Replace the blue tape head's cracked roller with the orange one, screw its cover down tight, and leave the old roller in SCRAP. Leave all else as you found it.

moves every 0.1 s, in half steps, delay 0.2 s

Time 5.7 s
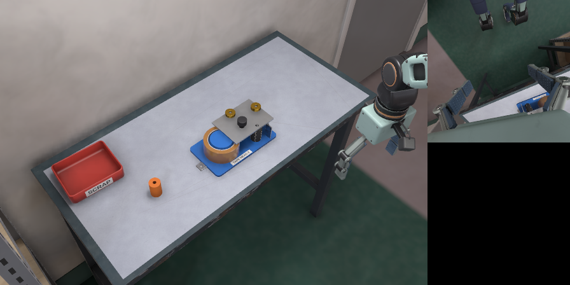C551 R588709398500600499412500453138e604585329

hold
B503501500
B512503500
B525507500
B536510501
B546512501
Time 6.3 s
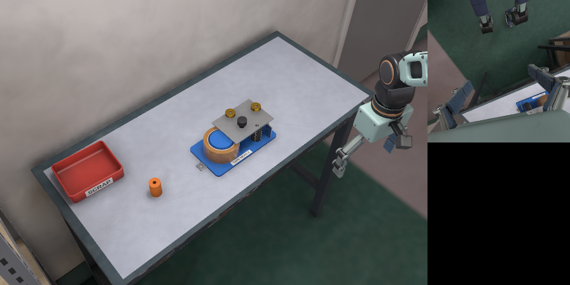C551 R586709400500600500412500453138e602585331

B553514501
B558516501
B561517501
B560516501
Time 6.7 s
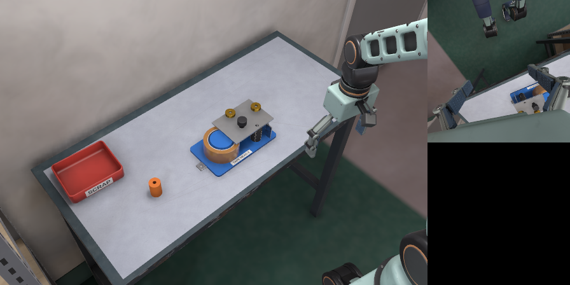C551 R570709416500600500412500452138e589585345

B557515501
B553514501
B545512501
B534509500
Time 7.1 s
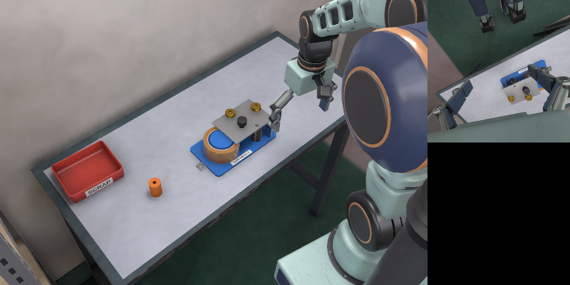C551 R551709436500600499412500452138e570585365

B524507500
B512504500
hold
hold
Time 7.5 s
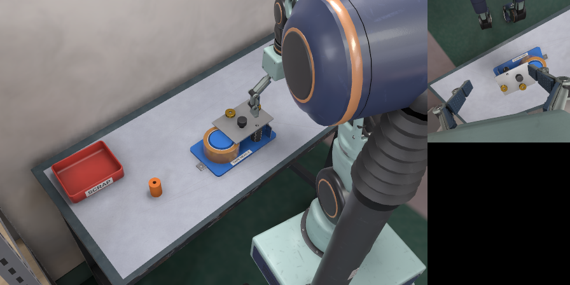C551 R541710446500600499412500452138e558585377

hold
hold
hold
R498502507500526500482
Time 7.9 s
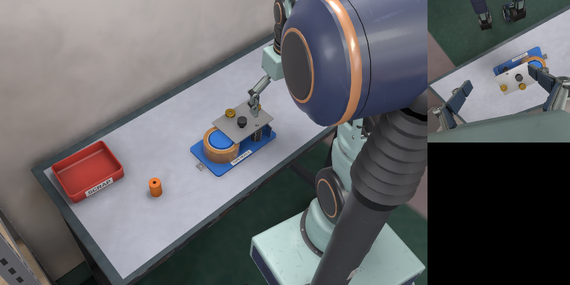C551 R541710446500600499412500452138e558585378

R493502514501554502500
R488504520501578502500
R489504525500594500500
R488504526500602500500
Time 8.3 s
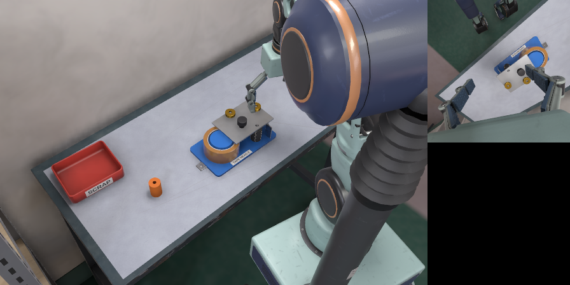C551 R540710448500600500402500478123e557586379

R488504526500604500500
R488504526500604500500
R488506526501602502500
R488506526501602502500
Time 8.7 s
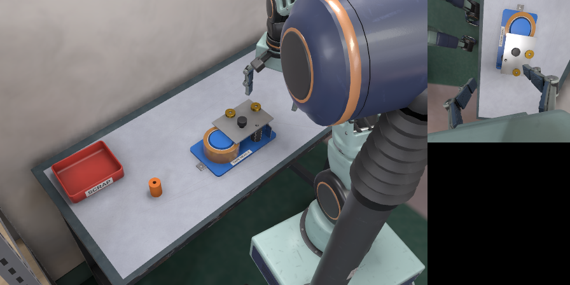C551 R538711454500600500415500553120e553587384

R488504526500604500500
R488504526498602501500
R488506526501604502500
R488508526501604502500
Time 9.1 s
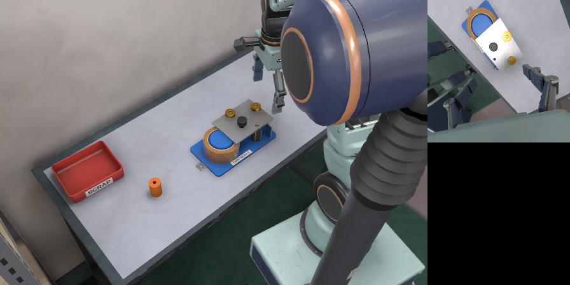C551 R535712459500600499478501597120e548590388

R486512527500602500500
R486518527500604500500
R486524527500600500500
R488526523500584500500
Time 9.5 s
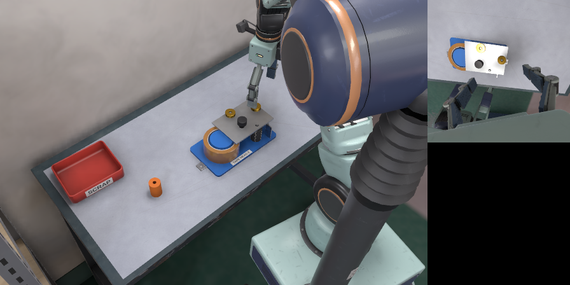C551 R532714465500600500554500584120e541593392

R491526518500564500500
R496520511501536502500
R500510503
R502504499
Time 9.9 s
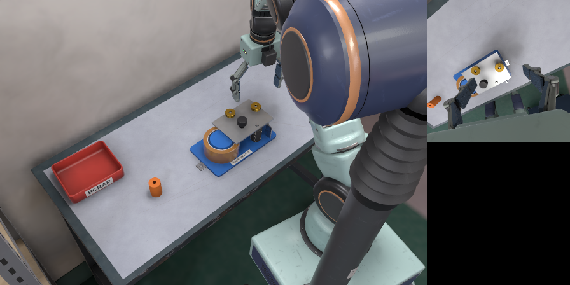C551 R530720470500600499591500541120e533599397

R499502498
hold
hold
hold
R500510500500504500460
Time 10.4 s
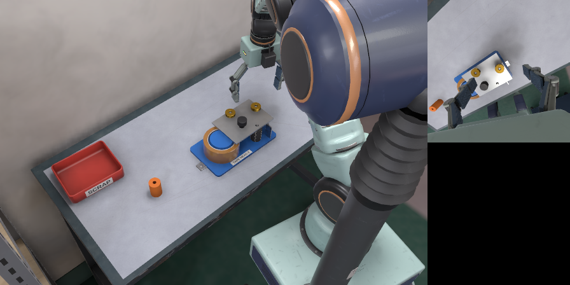C551 R530721470500600500592500540120e533599398

R501522502500508500460
R501526502500510500460
R501526502500510500460
R500528500500506500460
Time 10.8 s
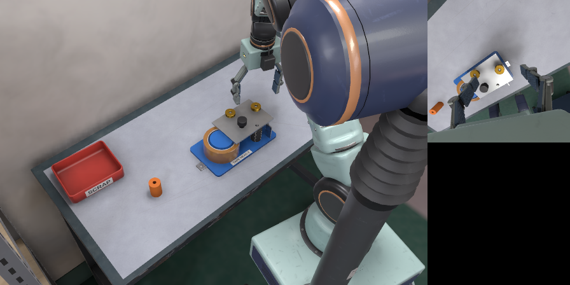C551 R530724470500600500593500536104e532600399

R500530500500504500460
R500530500500502500468
R503528500
R503518500
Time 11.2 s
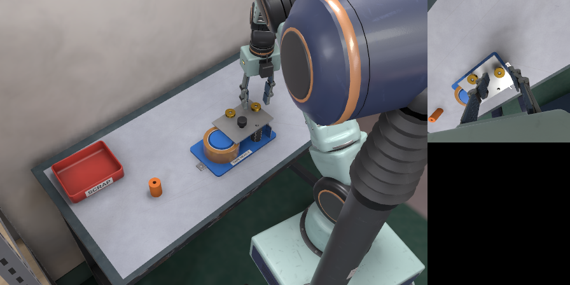C551 R530730470500600500595500532055e530603402

R500506500
hold
R500500500502500499483
R500500500
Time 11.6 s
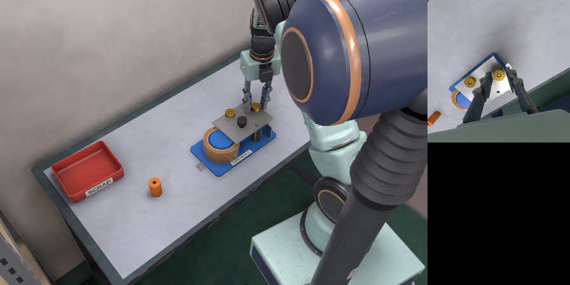C551 R530734470500600500595501532037e529605404

R500500500500500500500
hold
hold
hold
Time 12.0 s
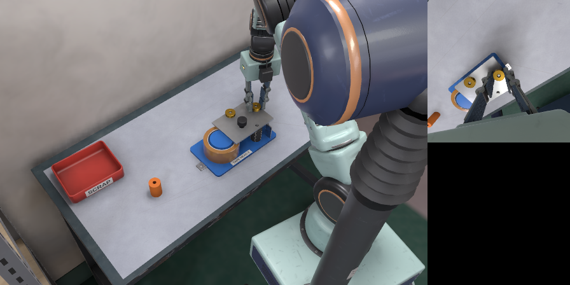C551 R530734470500600500595500532027e529605404

R499500498500500500490
hold
hold
hold
hold
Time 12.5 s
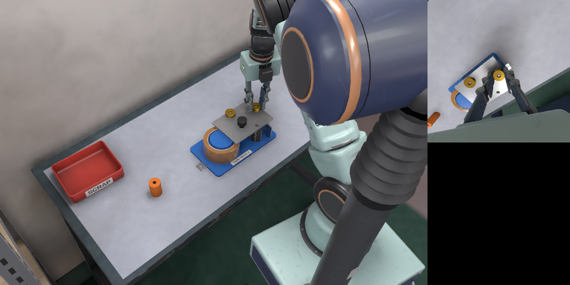C551 R530734470500600500595500532027e529605404

R499498498500450500500
R499498498500400500500
R500498500500382500500
R500498500502382499500
R500498500502384499500
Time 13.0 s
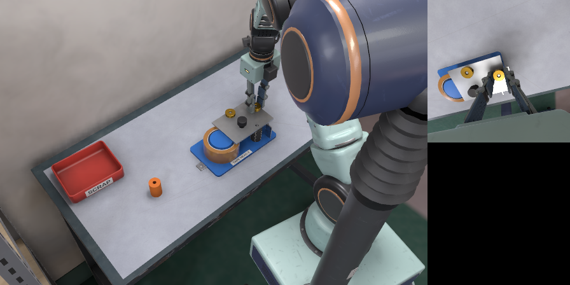C551 R530734470500600500569500572027e532604404

R500498500502382499500
R501498502502382499500
R501500502502380499500
R501500502502382499500
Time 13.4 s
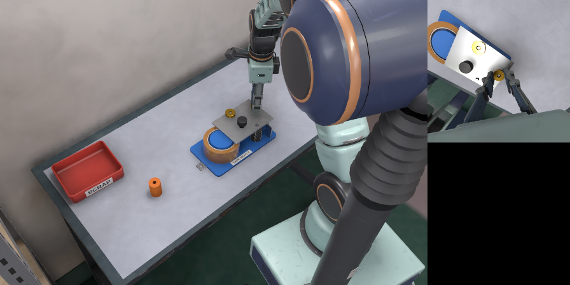C551 R530734470500600500488500599026e540602406

R501500502502382499500
R503500503502382499500e540500511
R503500503502382499500
R503500503502382499500
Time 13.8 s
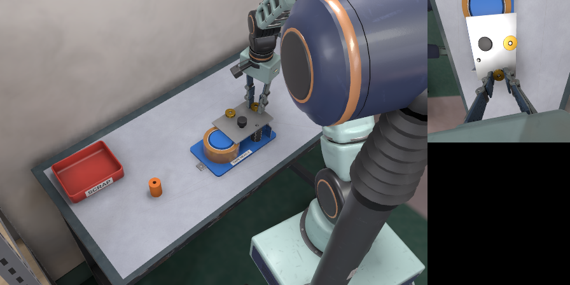C551 R530734470500600500415500553026e547602408

R501500504502382499500
R501500504500384497500
R501500504500382497500
R501500504502382499500
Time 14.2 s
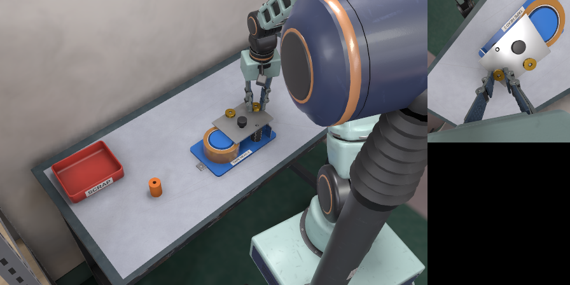C551 R530733470499600500406499467026e555602411

R501500504502384499500
R500500503502382499500e539510512
R500502503502382499500
R501502502500384497500
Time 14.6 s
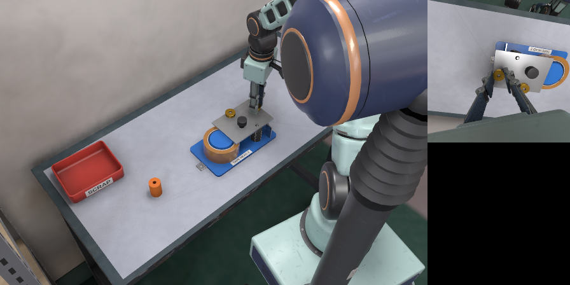C551 R530733470500600500467499406026e562603413

R501502502499384498500
R501502502499382498500
R501502502499384498500
R503502500499384498500e544524516
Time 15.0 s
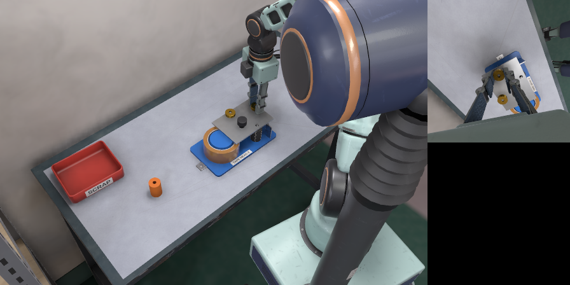C551 R530733470500600500553500415027e571606416

R503502500499386498500
R503502500499398498500
R503504500497412497500
R503504500497434497500
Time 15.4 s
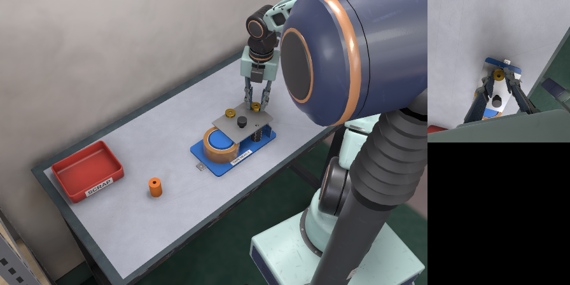C551 R529733470499600501599501486026e580610418

R503504500499454498510
R503504500499476498500
hold
hold
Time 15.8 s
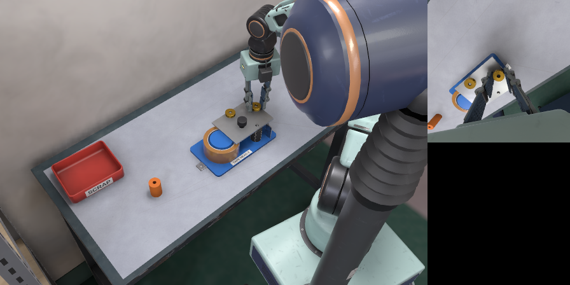C551 R529733470499600501596501528029e585614420

R502500499500510500500
R502500499500550500500
R499500498500594500500
R499500498502614499500
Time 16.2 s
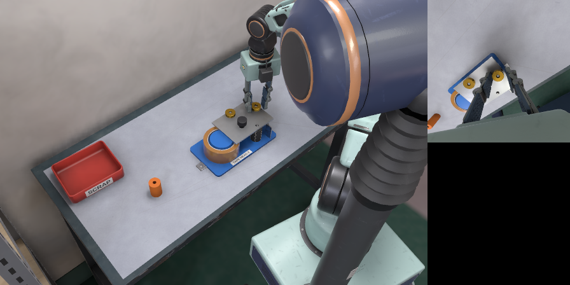C551 R530733470499600500597501524037e585614420

R500498500503618500500
R500498500501616502500
R500498500501618502500
R500500500500620500500e465486490
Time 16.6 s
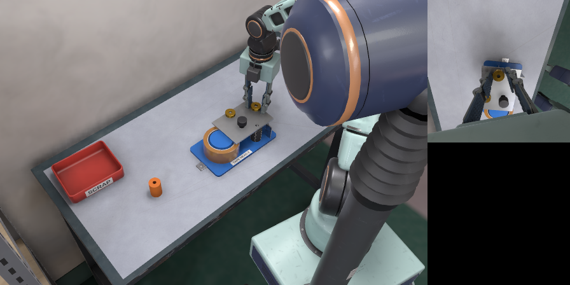C551 R530733470500600500588500453037e576609418

R500500500500620500500
R500500500501616502500
R500498500501618502500
R500498500500618500500
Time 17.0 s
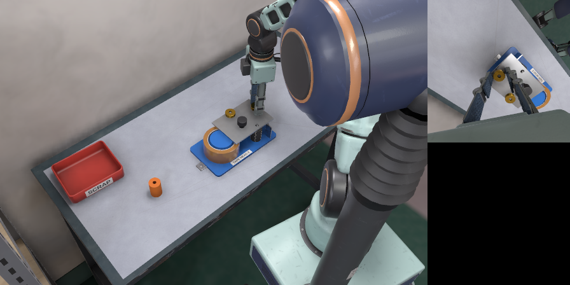C551 R530733470500600500506500400037e568605415

R498500501500616500500
R497500500501616502500
R500498500501618502500
R500498500500618500500
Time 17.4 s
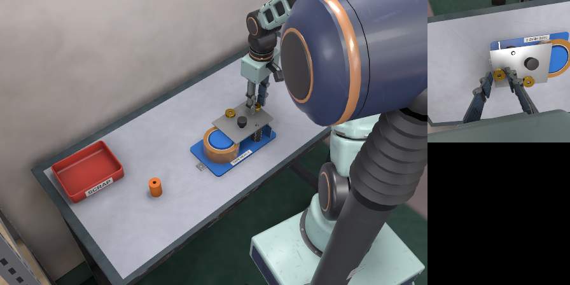C551 R530733470500600500426500432037e560603412

R500500500500618500500
R499502498500618500500
R499500498501618502500
R500500500501616502500
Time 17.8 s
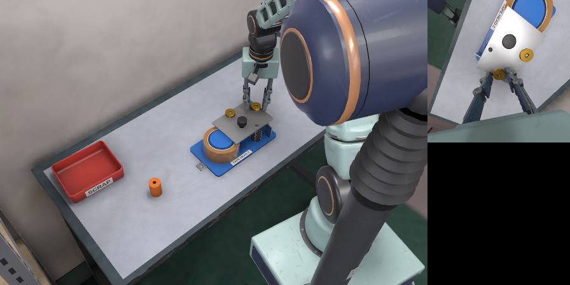C551 R530733470500600500401500517037e552602410

R500500500500618500500e474500493
R500500500498620501500
R500500500500618503500
R499500498500618500500
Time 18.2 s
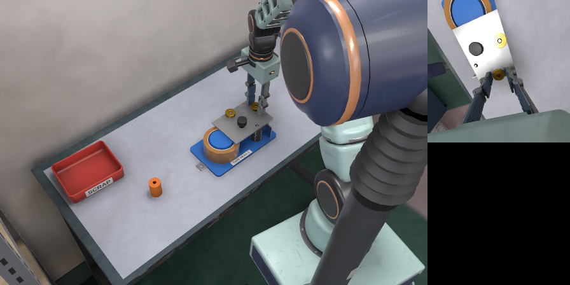C551 R530733470500600500450500587037e545602408

R499500498500616500500
R498500501500616500500
R500500500498616501500
R500500500500620500500
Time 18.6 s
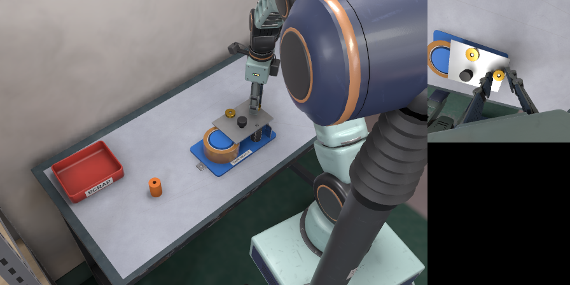C551 R530733470500600500527500596037e538602406

R500500500500610500500
R499500498500566500500
R500500500500524500500
hold
